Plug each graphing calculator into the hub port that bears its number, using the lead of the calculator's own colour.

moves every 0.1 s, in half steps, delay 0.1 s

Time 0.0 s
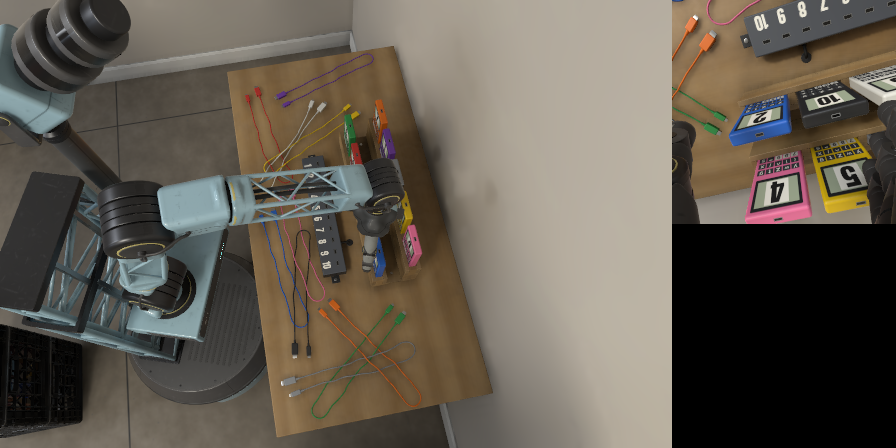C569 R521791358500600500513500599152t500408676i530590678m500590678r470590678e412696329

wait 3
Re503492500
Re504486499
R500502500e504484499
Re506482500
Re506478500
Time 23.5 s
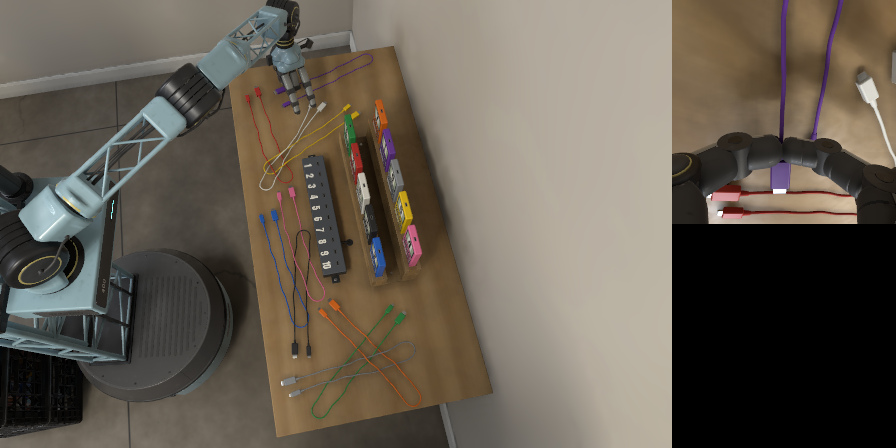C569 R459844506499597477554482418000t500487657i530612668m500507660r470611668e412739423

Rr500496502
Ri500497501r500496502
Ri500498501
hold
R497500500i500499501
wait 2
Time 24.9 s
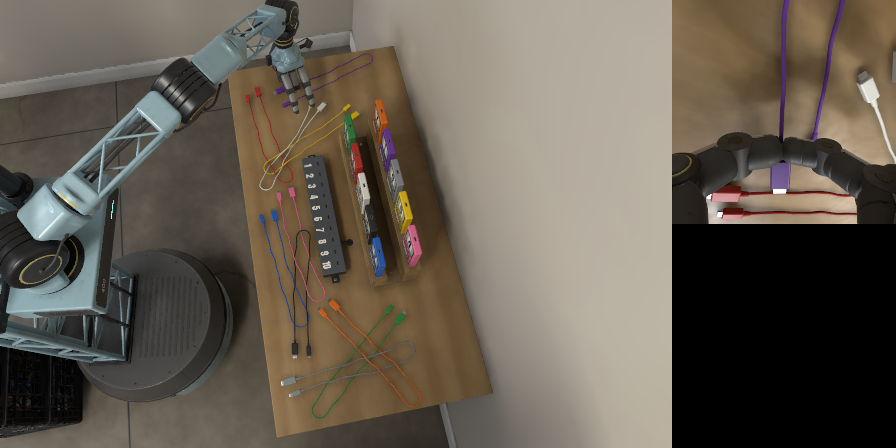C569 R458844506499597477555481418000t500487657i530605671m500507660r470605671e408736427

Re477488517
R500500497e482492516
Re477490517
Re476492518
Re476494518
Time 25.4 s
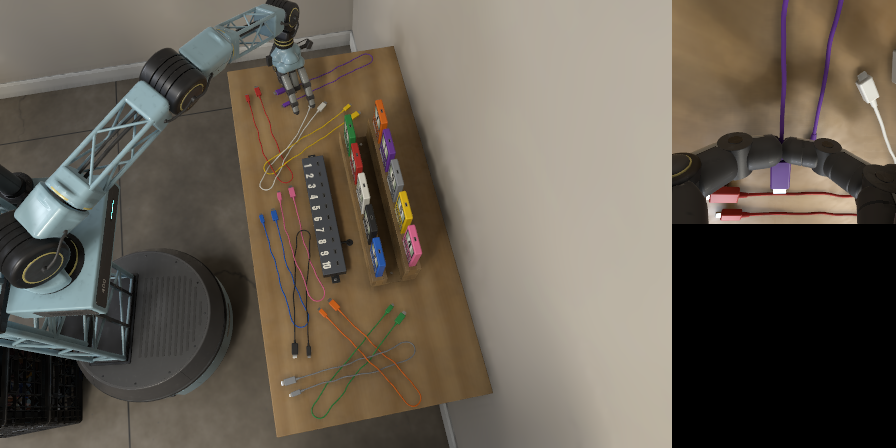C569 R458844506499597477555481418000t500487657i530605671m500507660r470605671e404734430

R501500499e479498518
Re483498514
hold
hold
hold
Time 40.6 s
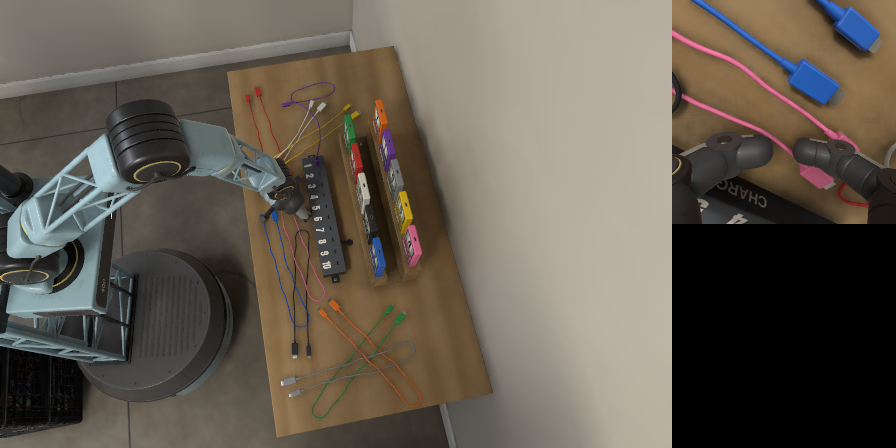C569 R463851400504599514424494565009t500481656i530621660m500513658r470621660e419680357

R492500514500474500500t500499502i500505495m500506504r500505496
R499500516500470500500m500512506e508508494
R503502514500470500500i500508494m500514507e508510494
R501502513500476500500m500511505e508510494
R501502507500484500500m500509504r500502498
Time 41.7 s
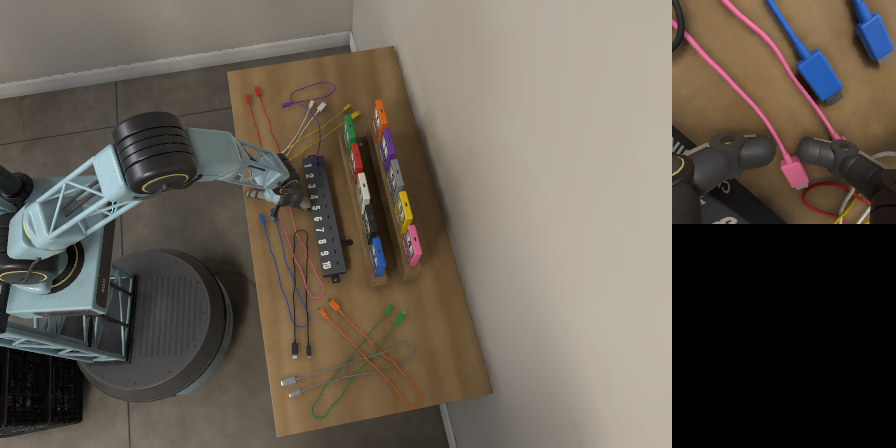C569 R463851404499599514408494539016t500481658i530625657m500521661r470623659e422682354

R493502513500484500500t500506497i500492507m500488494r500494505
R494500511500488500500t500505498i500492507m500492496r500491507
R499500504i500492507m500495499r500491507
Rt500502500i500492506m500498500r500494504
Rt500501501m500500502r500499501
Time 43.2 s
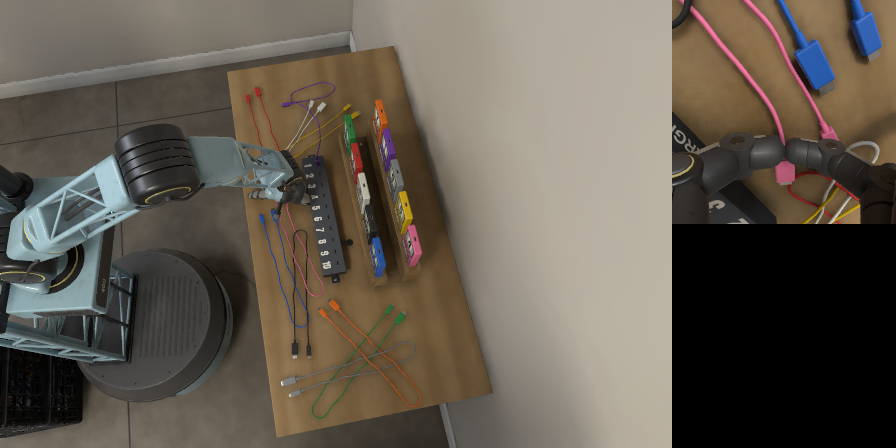C569 R461848406492598516405488530000t500488657i530608670m500510659r470604673e424683348

R501484501t500502499i500501499m500498499r500498501
R501494499i500499501m500497499r500499500
Ri500497502
Ri500499500
R499500499i500503498r500501499
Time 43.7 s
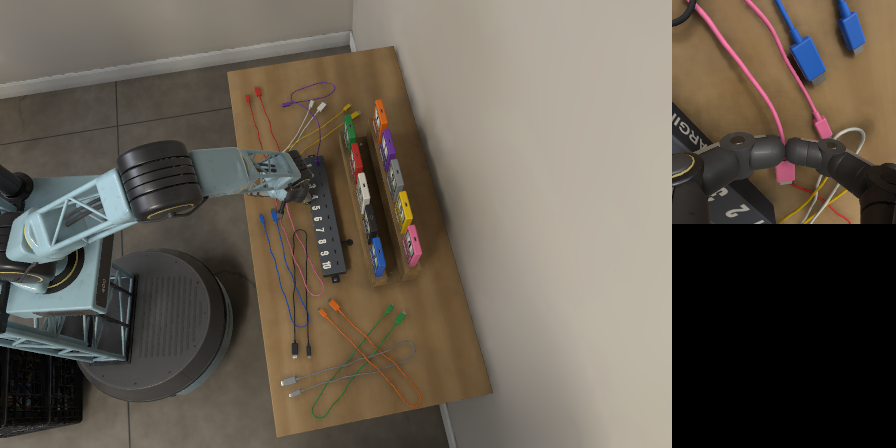C569 R462844406486597518406481529000t500488658i530608670m500510659r470603672e425684343

R483498494499508501500i500501499
R467498487499520501500
R466498486497544503500t500503499i500499500
R472498489497566506500i500497501m500496498r500499501
R476498493499578504500t500504498i500494503m500495497r500496502
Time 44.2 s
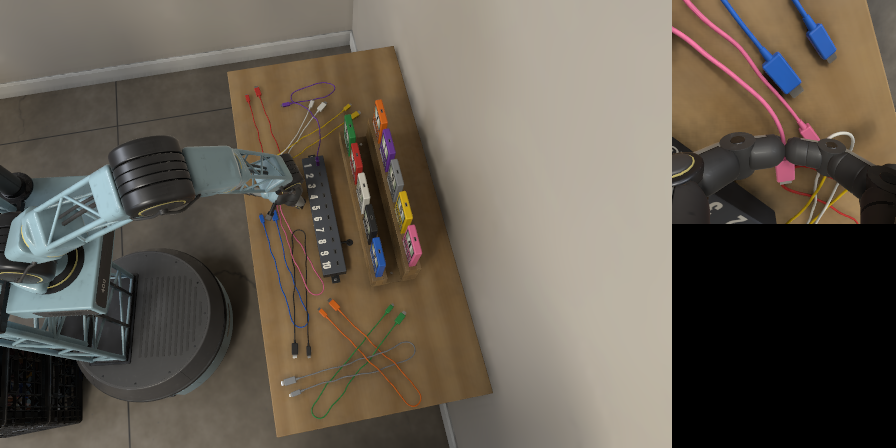C569 R456844404489597520416480551000t500489658i530608670m500510659r470604671e420679345

R477498492499580504500i500492504m500494497r500494503
R482498493500580503500t500505497i500492504m500493496r500494503
R484498493500578503500i500493503m500492496r500495503
R483496492500578503500i500495502
R483494494503580503500
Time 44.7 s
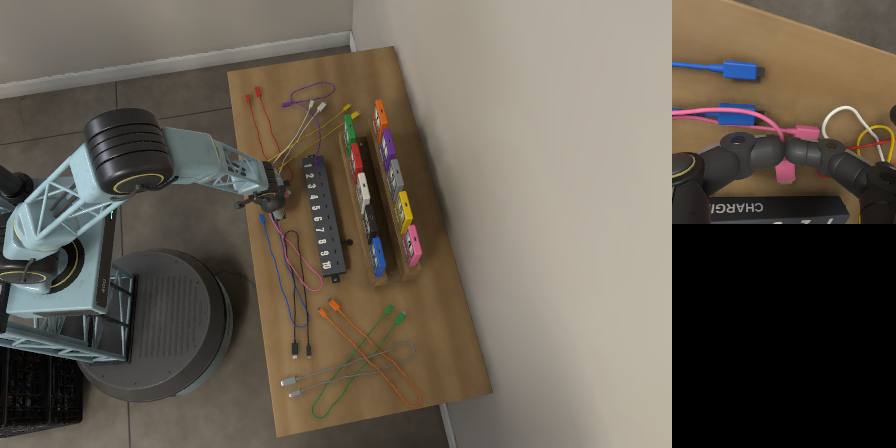C569 R451844402501597524468478592000t500489658i530598675m500510659r470597675e414673351

R484492496506580503500r500498501
R486492494506578503500
R486492494506578503500
R484492496506578503500
R489490497508580497500e482488510
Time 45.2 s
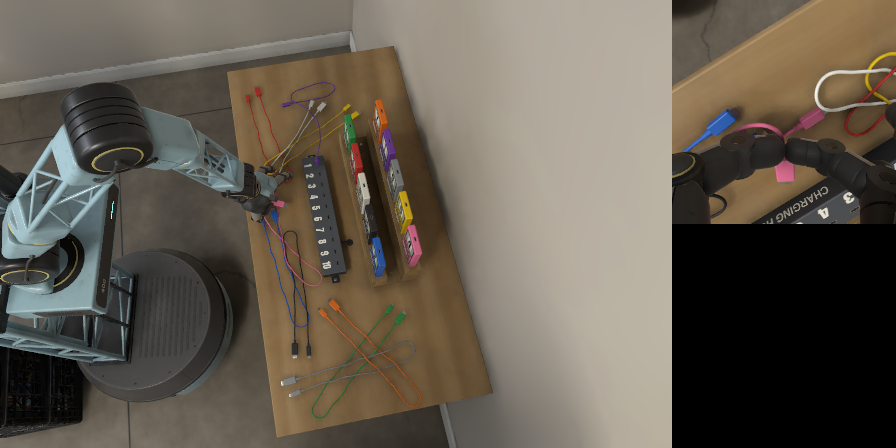C569 R448842401516596522540474588000t500489658i530595675m500510659r470595676e407667358

R492488497513582493500e499494482
R494488497518584487500
R499486501520584483500
R503486503523586480500
R508486506525588480500
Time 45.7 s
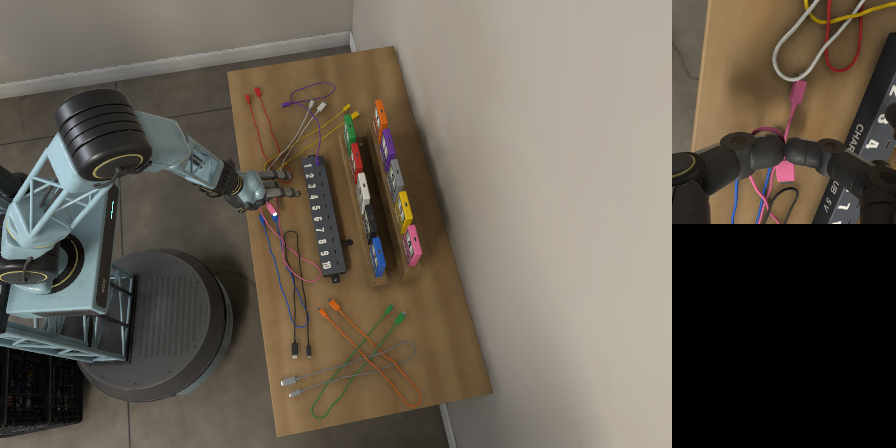C569 R446839400538591514587460530000t500489658i530595675m500510659r470595677e408667353

R511488506528588477500
R513486507527586473500
R516486510527584470500
R521484510530578467500
R527482510533570462500
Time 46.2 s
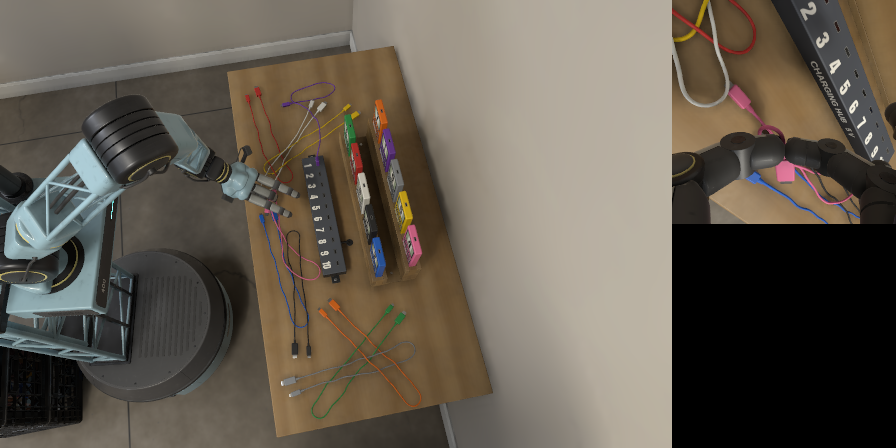C569 R450834401561579493566444449000t500489658i530595675m500510659r470595677e415675358

R533480510535552456500e530548538
R537478511538532453500e531550525
R542478508540512455500
R544478507541498456500
R545482508544490459500
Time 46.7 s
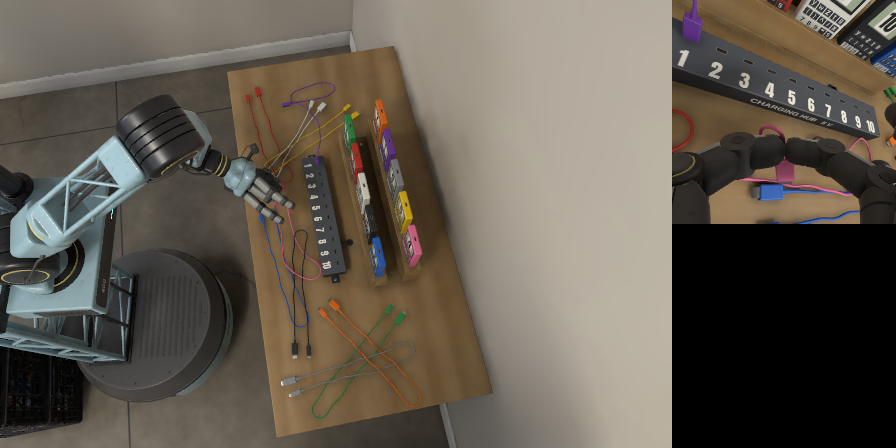C569 R459828403582555486516455412000t500489658i530595675m500510659r470595677e423686365

R548486508545486460500
R559490511548492460500
R574496514552502462500
R579504517537504475500
R576512517514500489500
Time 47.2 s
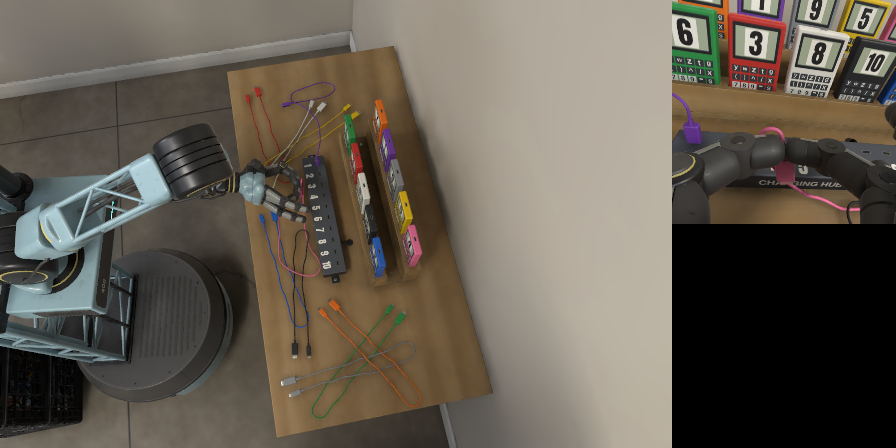C569 R475824405597523506509491401000t500489658i530595675m500510659r470595677e434703360

R561514513
R544516510
R524512507
R508504503i500499501m500493497
R501500501500500500500t500503498m500496498
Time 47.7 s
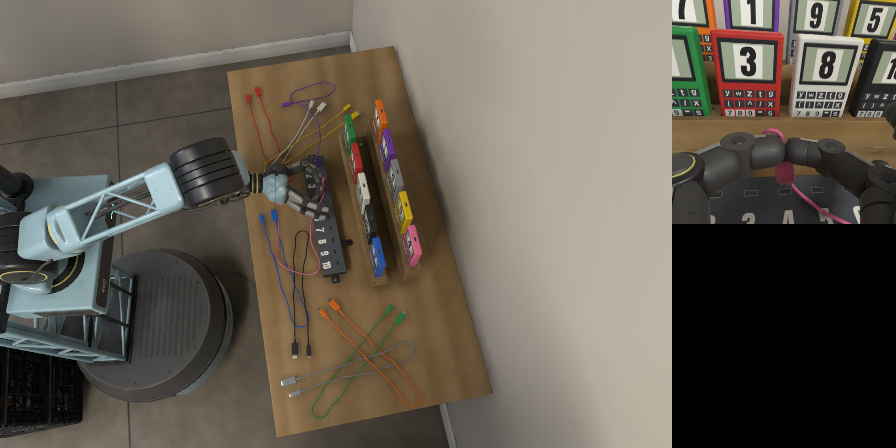C569 R489827408598518507508497400000t500489658i530595675m500510659r470595677e437709359

R500500500i500503499m500497498r500503498
Ri500506497r500506497
R499504499500494500500i500507497r500507496
R497508497501488499500i500506497m500497499r500506497
R497510494503484500500
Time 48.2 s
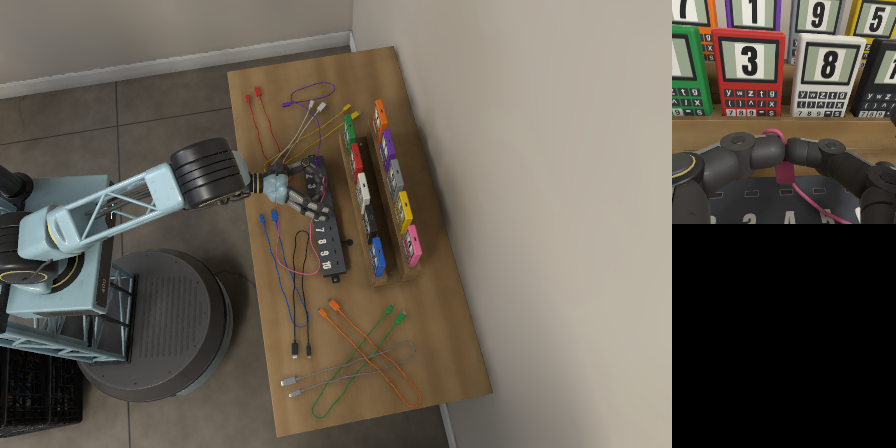C569 R489827408598518509510497401000t500489658i530600674m500510659r470600674e437709358

R497510494501484501500i500503498r500503498
R499508496500490500500i500502499m500497499r500502499
R501506499t500503499i500499500m500496498r500500501
R504506501t500503498i500496502m500495497r500496502
R504506499t500504498i500494503m500495497r500494503
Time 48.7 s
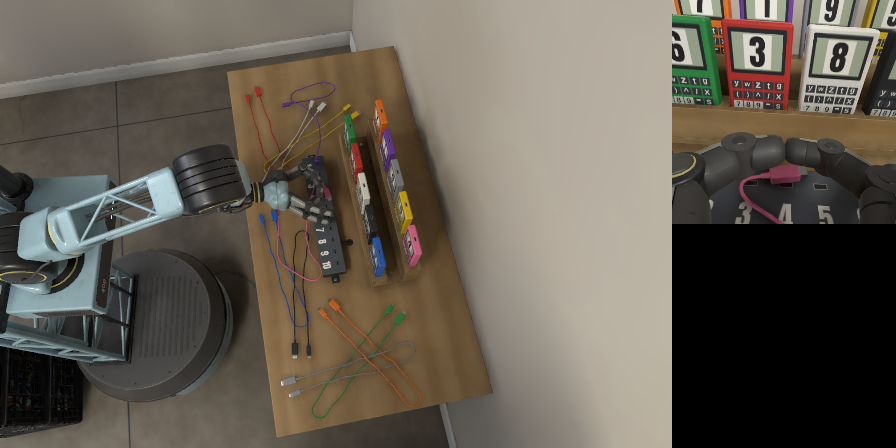C569 R489829408597517519520497402000t500490657i530604672m500509659r470604672e438710356

R501506499i500494503m500494497r500496502
R500506500t500505498m500493497r500496502
R500504500t500502499i500492504m500497499r500492503
Rt500500499i500501500m500499500r500499500
Rt500500499i500507497r500507497
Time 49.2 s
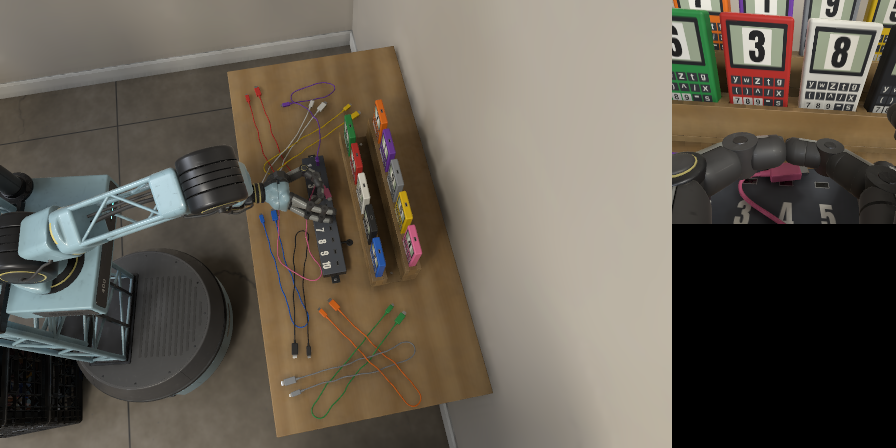C569 R489831408597517519519497402000t500490657i530596676m500509659r470596676e439712356

Ri500512494m500499499r500512494
Ri500510494r500510495
Ri500507496r500507496
Ri500505497
R494496500499498507500t500499500i500506496m500501500r500506496
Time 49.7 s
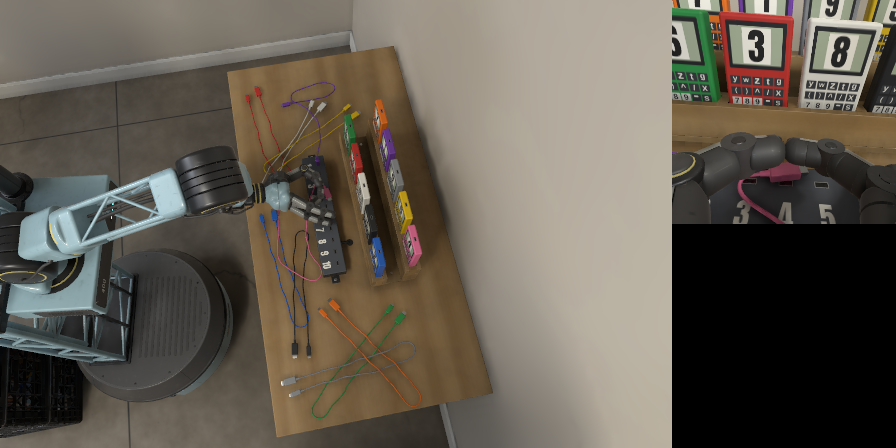C569 R489831408597517519519497402000t500489657i530607670m500510659r470607670e439712356

R487492501497494514500t500494501i500511492m500506501r500511492
R489490500494484523500t500490501i500514490m500509501r500515489
R496494501492472531500i500511491r500512490
R499494501487464535500i500506495m500504500
R500494503484460533500r500502498
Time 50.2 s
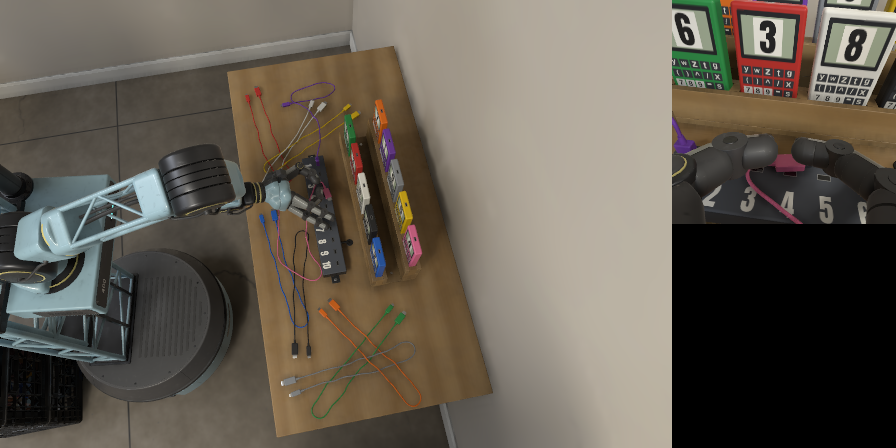C569 R487830408590533528531498405013t500482658i530622659m500517660r470623658e434699349

R500496503483458531500r500503497
R500496503484458530500r500503497e458438452
R501496504486464534500r500505496e459444473
R500498506487472538500e466456475
R503496506489488542500
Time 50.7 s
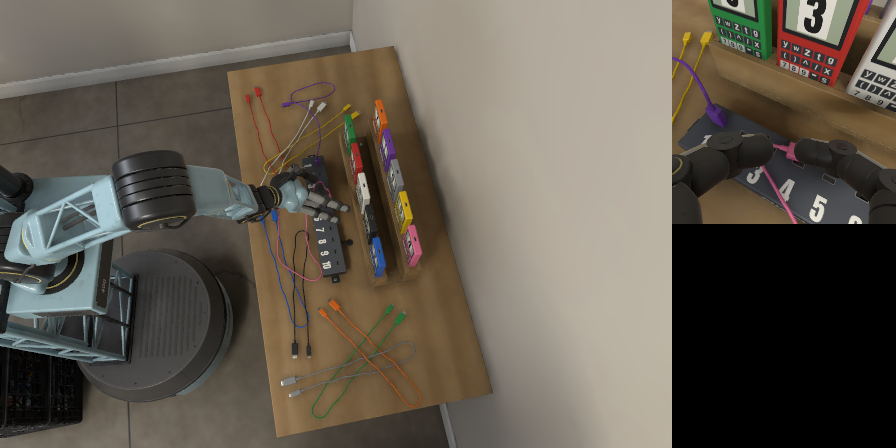C569 R487830410563560549562500421016t500479658i530624657m500518660r470620661e423681337

R503496506489504548500
R501496510489520548500
R500498511489534542500
R499500510489542537500
R500498508490544533500
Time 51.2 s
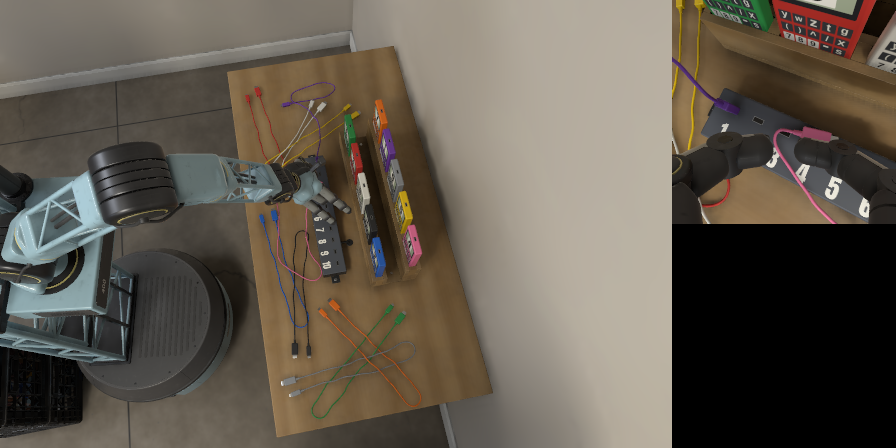C569 R486830412537584540551518416016t500479658i530624657m500519660r470624658e417675340

R501498507493544527500
R501498507493544524500
R500500506492546523500
R500500506492550523500e472502591
R501500507492554523500
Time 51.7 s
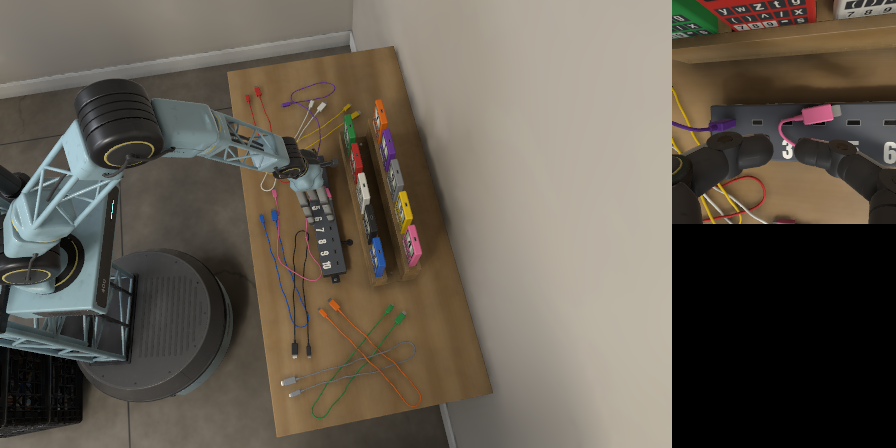C569 R486829413526594522506521402016t500479658i530624657m500519660r470624658e409671364

R503500503492556523500
R503502506493560524500
R504502504490572530500
R506506503487578533500
R508512503486566528500
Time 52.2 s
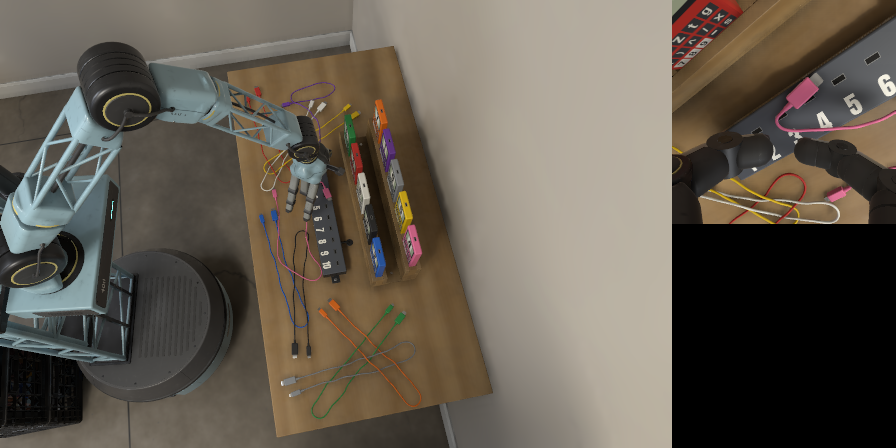C569 R486829414509599506448510415016t500479658i530624657m500519660r470624658e405676385

R511518497489546523500
R514522492494524511500
R513522490
R507514493
hold
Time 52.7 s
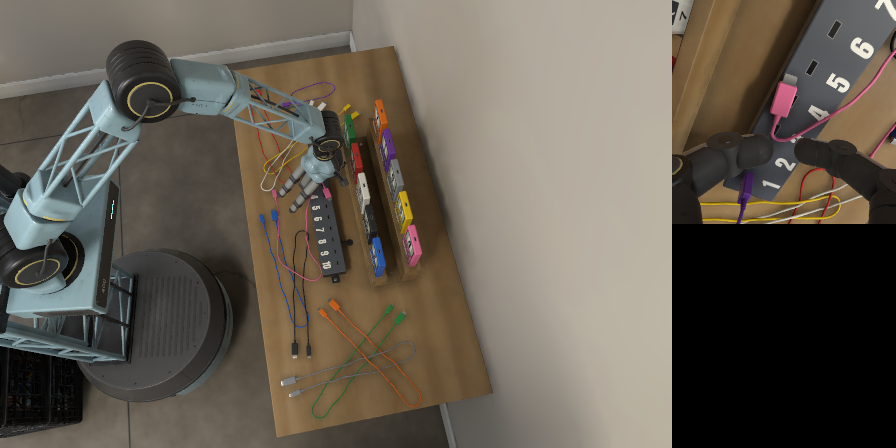C569 R488834413493600498420494440016t500479658i530624657m500519660r470624658e410688394

hold
hold
R500512503500508500500
R501524504500516500500
R503530503500512500500
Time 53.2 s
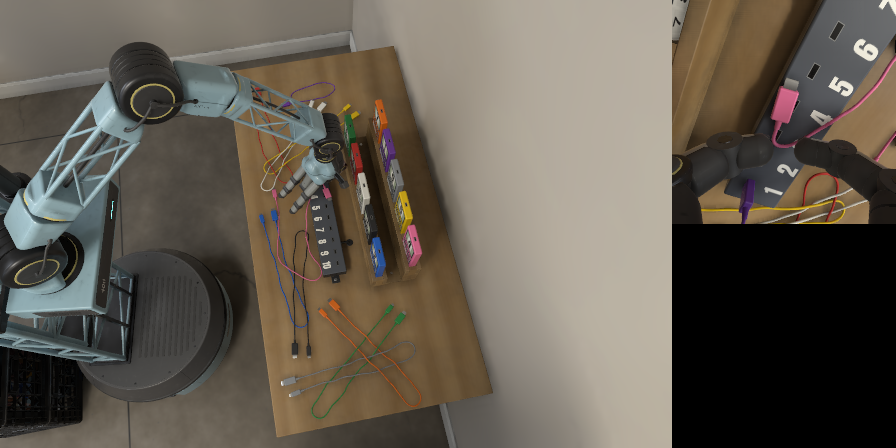C569 R489836414493600499418494443016t500479658i530624657m500519660r470624658e410689395

R501528499e513516499
R500524497
R500520500
R499514501500500500500
R499510501
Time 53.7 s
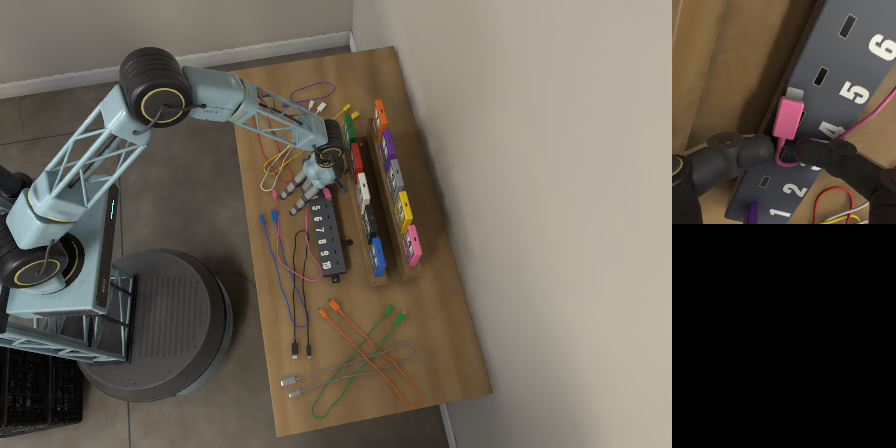C569 R489842414494600499416494446015t500480657i530624657m500519660r470624658e413693396

hold
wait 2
Rt500501502m500497500r500501499
Rt500503501m500495500
hold
Rt500503501m500495500
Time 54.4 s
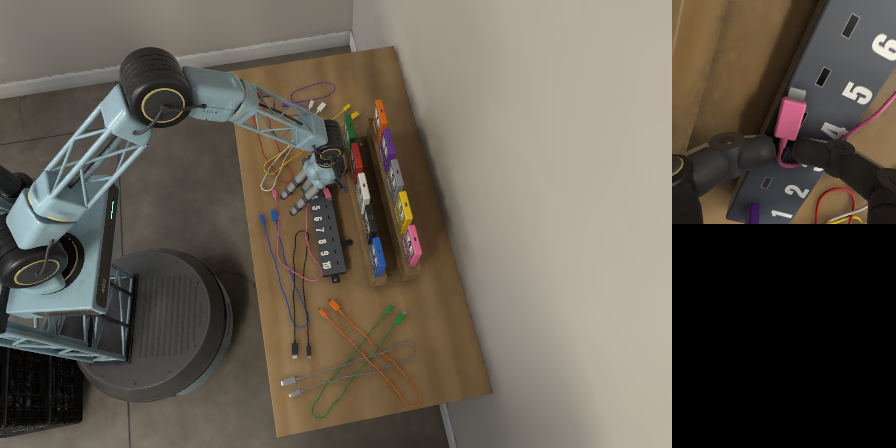C569 R489843414494600499416495446010t500482656i530624657m500515660r470623659e413693396

Rm500495500
Rt500502501m500495500
Rt500502501m500495500
Rt500503501
Rt500498501m500500501
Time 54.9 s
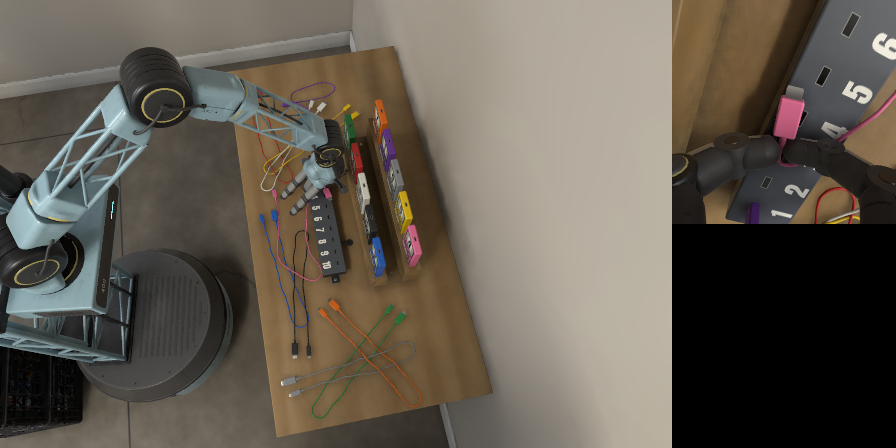C569 R489843414494600499416494446001t500485656i530624657m500509660r470623659e413693396

Rt500501500i500499501m500497498r500501499
Ri500494505m500495498r500498501
Rt500502500i500493506m500495498r500496503
R497502500i500492506r500497503
R497496500499500501500i500493505
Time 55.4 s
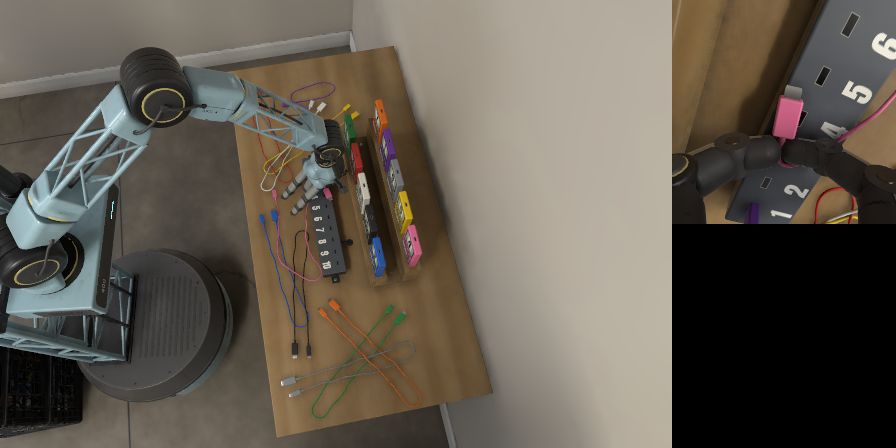C569 R489843414494600499416494446000t500485656i530620661m500508659r470617663e413693396

R499490499497500506500i500494504r500501499
R500482500494500508500i500494504
R503478500493500510500t500503499i500493505m500496498r500497502
R501478501493500513500t500502500i500494504r500495503
R501482499493500510500r500495504
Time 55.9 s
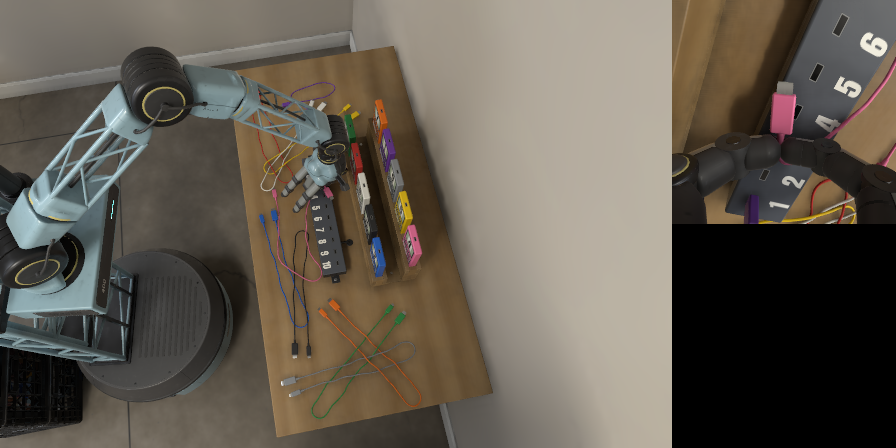C569 R489839414487599495416487447000t500486657i530609669m500507659r470615665e413695397

Ri500497502r500494504
Ri500497502
Rt500502499i500498501r500499500
Rr500499500
R492498494501496501500r500498501
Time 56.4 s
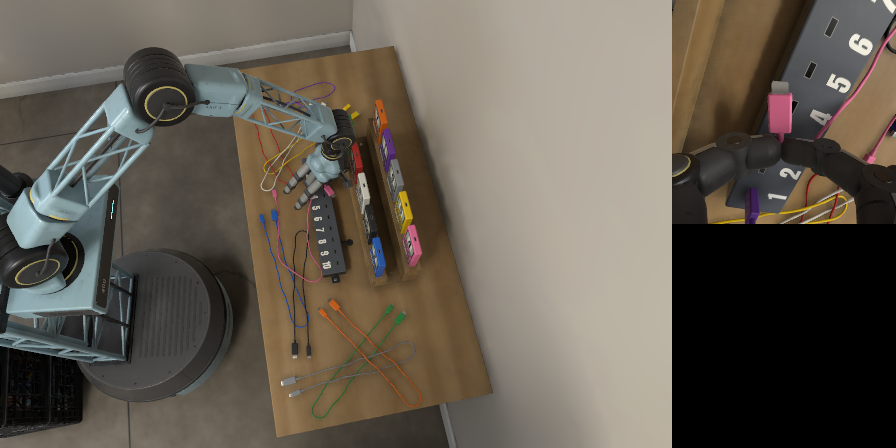C569 R489837414484598493417483447000t500486657i530604672m500506659r470608670e413696398

R477494486501492501500i500501499r500496502
R462488476500480500500
R452486469500462500500
R449488466500444500500
R455492463500430500500t500503499i500498501m500495498r500498501
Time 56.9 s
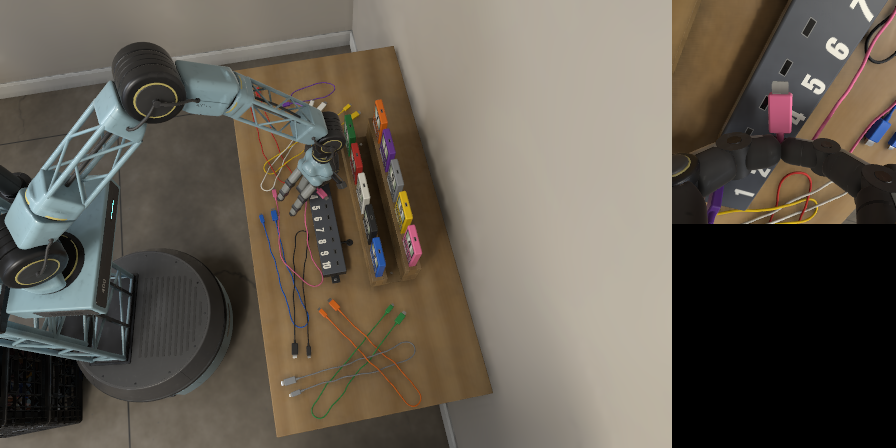C569 R482835409485598491427483434000t500486657i530605671m500506659r470604671e410689396

R459494467501424501500i500495503m500495497r500495503
R465496467500420500500t500504498i500493504m500494496r500494503e484460467
R470498467500420500500t500505498i500493504m500493496r500494503
R473498470500420500500m500492495r500495502
R479498473500420500500i500497501
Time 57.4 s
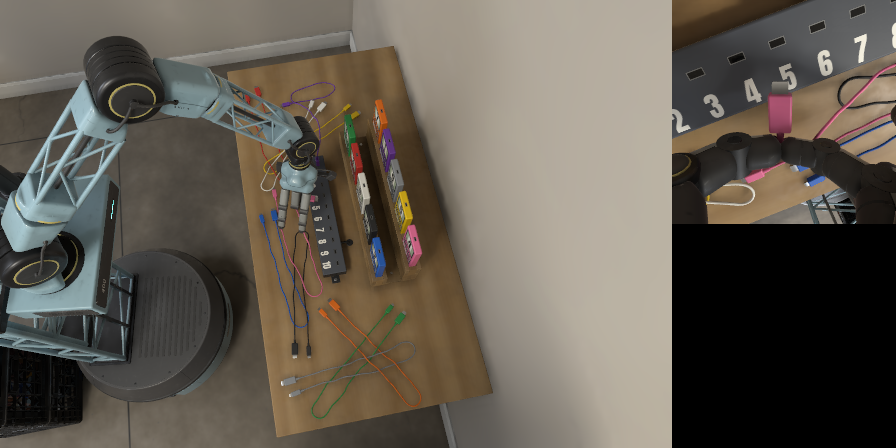C569 R471834400495599484488483402000t500486657i530599675m500506660r470599674e404678388

R483498477503420500500t500505497i500498501r500498501
R489498480503420500500
R493500484501420499500r500499501
R497500489501420499500
R499498490500420500500
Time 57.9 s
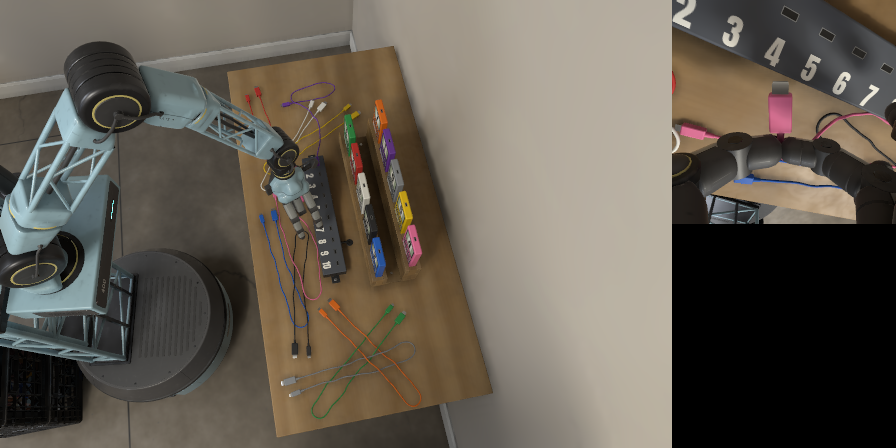C569 R468834394508599486560484421000t500487658i530595676m500506660r470595676e402671378

R500498492501420499500e511488443
R499500493501420499500
R500500494503420500500
R499500499503420500500
R500500500503420497500
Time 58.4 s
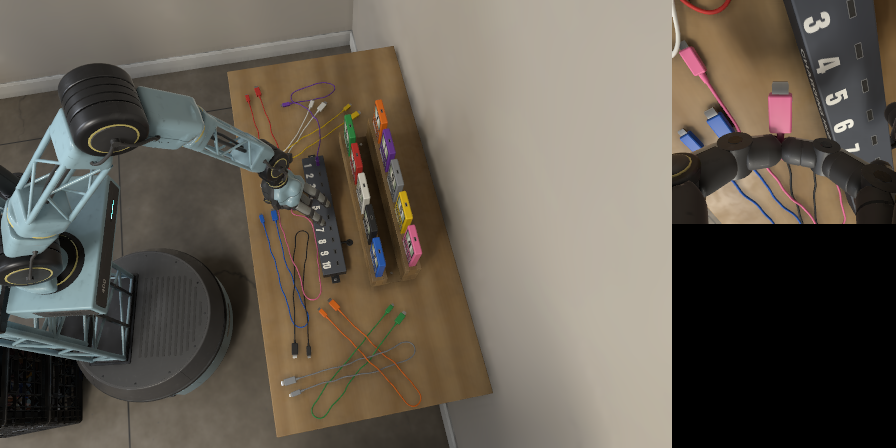C569 R468834392516599496597483485000t500487658i530595676m500506660r470595676e405668364

R500500503503420497500
R500502506503420500500
R500504508503420500500
R500506514504420499500
R500506517503420497500e544542400
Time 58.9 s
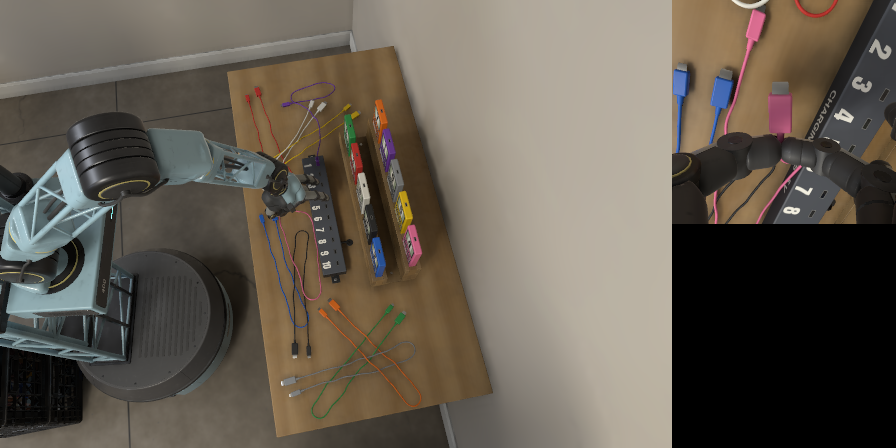C569 R467835394515598510580482557000t500487658i530595676m500506660r470595676e412670343

R501506518501420499500e545554401
R503508520503420500500
R501512524504418499500
R503516523503420497500
R503520520503428497500
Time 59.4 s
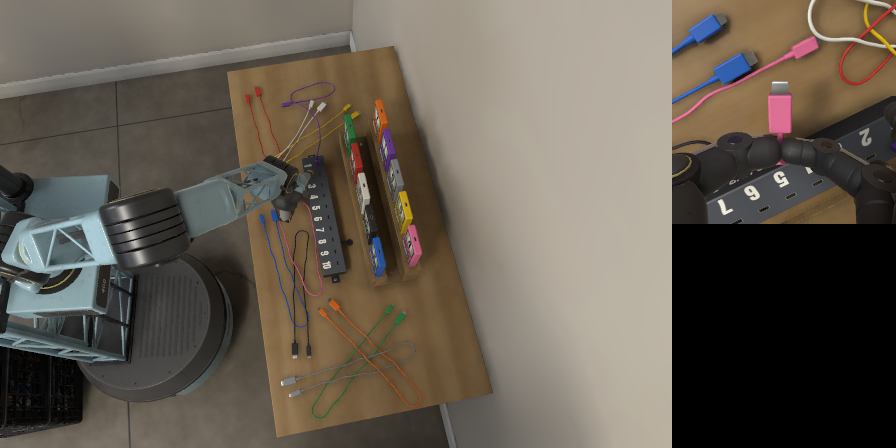C569 R467837399505598519518481596000t500487658i530595676m500506660r470595676e424685319

R504520518503444497500
R504520516501462499500
R501520513500480500500
R501522507
R500526503t500504498i500499500m500493496
